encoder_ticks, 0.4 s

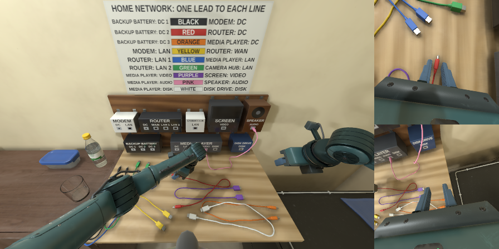R joints 40 84 -42 130 63 -70 47, 424 -343 217, 50 0 -87, 0 -100 0, 30. L joints 53 -6 -67 51 23 -104 127, 517 60 15, 10 49 -87, 98 -21 -1, 23. Torso joints 493. Base. Head 0 34. Camera 117 0 589, 83 0 -56, 0 -100 0
2501,3005,1567,3528,2768,1251,2588,30,2649,1985,1281,2630,2304,870,3497,23,493,0,0,2048,2049,2438

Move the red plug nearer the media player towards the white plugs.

2501,3004,1568,3528,2768,1250,2588,30,2648,1985,1280,2628,2303,872,3498,0,492,0,0,2048,2049,2437
